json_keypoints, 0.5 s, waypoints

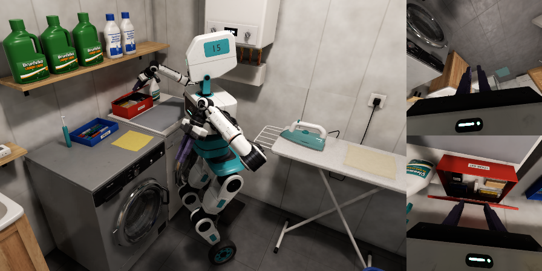R 311 -699 200, 40 -52 -75, 79 61 0, 60. L 324 333 245, 49 13 -86, -26 97 0, 18. Base. Camera 629 1261 939, -35 -79 -51, -92 39 3
{"right": {"points": [262.2, -635.9, 289.9, 279.2, -723.4, 200.1, 342.3, -674.2, 199.8]}, "left": {"points": [265.1, 316.8, 349.0, 318.6, 351.1, 245.5, 328.4, 314.9, 245.4]}, "base": [0.0, 0.0, 0.000]}

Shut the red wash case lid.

{"right": {"points": [247.9, -618.1, 225.9, 263.0, -700.8, 132.0, 323.8, -653.3, 131.6]}, "left": {"points": [265.2, 316.7, 349.1, 318.7, 351.0, 245.6, 328.5, 314.7, 245.5]}}
